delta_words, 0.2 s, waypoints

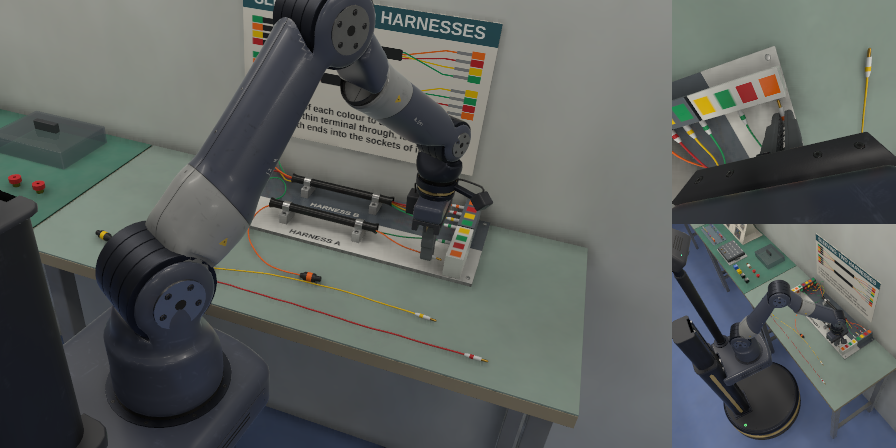R 200 648 903, 2 100 -1, -35 0 -94, 5. Base. Camera 691, 3 55 83, 100 -6 0

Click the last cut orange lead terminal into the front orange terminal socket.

R up 1 away 1 tipnear 1 tipright 2 close 5 B500500500
